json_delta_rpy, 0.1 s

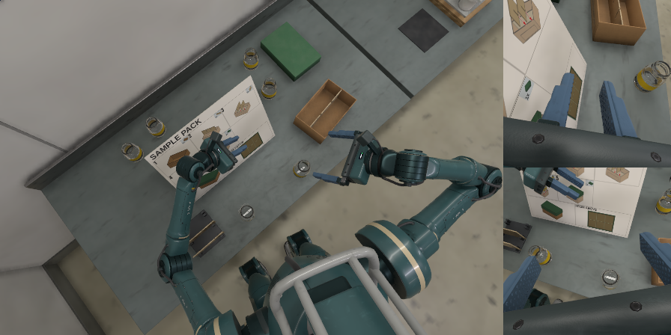R 343 -222 372, 60 44 -67, 61 -79 3, 110. L 532 -57 205, 15 -80 -59, -98 -19 1, 30. Base. Camera 270 49 1121, 18 -11 -98, -50 -87 0

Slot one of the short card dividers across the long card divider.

{"right": {"position": {"x": 3.7, "y": 2.9, "z": -4.0}, "rotation": {"roll": 0.0, "pitch": 0.0, "yaw": 1.2}}, "left": {"position": {"x": -0.3, "y": 5.7, "z": -0.1}, "rotation": {"roll": 0.0, "pitch": 0.0, "yaw": 0.7}}}
